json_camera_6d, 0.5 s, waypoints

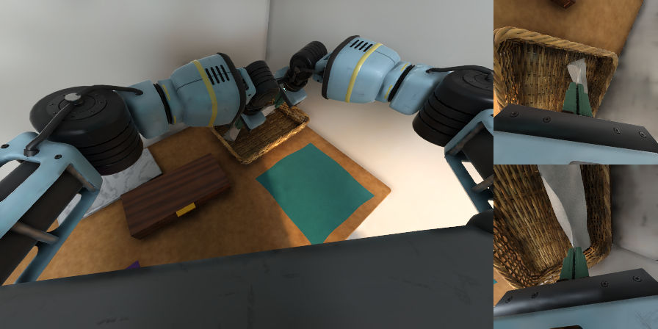R 112 -224 654, -21 18 96, -53 -84 4, 2. L -25 -132 593, -26 22 94, -54 -84 5, 2. Base. Head -7 56. Camera 507, 0 -56 -83
{"right": {"position": [0.112, -0.224, 0.654], "rotation": [-0.819, 0.503, -0.277, -0.533, -0.845, 0.043], "gripper": 0.002}, "left": {"position": [-0.025, -0.132, 0.593], "rotation": [-0.801, 0.499, -0.332, -0.542, -0.839, 0.046], "gripper": 0.002}, "base": [0.000, 0.000, 0.000], "head": [-0.119, 0.979]}

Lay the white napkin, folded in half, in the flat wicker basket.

{"right": {"position": [0.133, -0.182, 0.668], "rotation": [-0.817, 0.506, -0.278, -0.557, -0.816, 0.152], "gripper": 0.000}, "left": {"position": [-0.004, -0.090, 0.606], "rotation": [-0.801, 0.495, -0.337, -0.566, -0.810, 0.152], "gripper": 0.000}, "base": [0.000, 0.000, 0.000], "head": [-0.119, 0.978]}
